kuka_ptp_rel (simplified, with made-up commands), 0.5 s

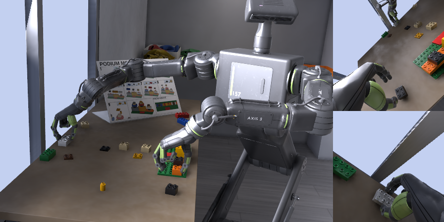R joints 58 71 -63 85 44 -76 80, 500 -559 769, 0 0 -100, 48 -88 0, 35, tips 15 23 124, 23 72 125, 6 73 125, -10 41 66, -21 39 59. L joints 82 20 -84 75 95 -56 -20, 550 -24 823, 0 -1 -100, -33 95 -1, 45, tips 15 -17 124, 24 -76 125, 6 -77 125, -10 -40 66, -21 -39 60. Torso joints 295. Base. Camera 1439 547 1293, -79 -54 -27, -58 81 6

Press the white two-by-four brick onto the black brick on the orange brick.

R: PTP_REL {A1 -0.50, A2 -0.36, A3 -0.17, A4 -0.54, A5 -0.31, A6 0.67, A7 0.29}
R: GRIP(13.1)
R: SET_thumb({thumb_x 0.6, thumb_y 17.7, thumb_z -3.4})
R: SET_index({index_x -0.1, index_y -10.8, index_z -0.8})
R: SET_middle({middle_x -0.8, middle_y -10.2, middle_z -1.3})
R: SET_ring({ring_x 0.0, ring_y 0.0, ring_z -1.5})
R: SET_little({little_x -0.4, little_y -0.5, little_z -1.8})
L: PTP_REL {A1 0.00, A2 -0.03, A3 0.00, A4 -0.05, A5 0.01, A6 -0.01, A7 -0.02}
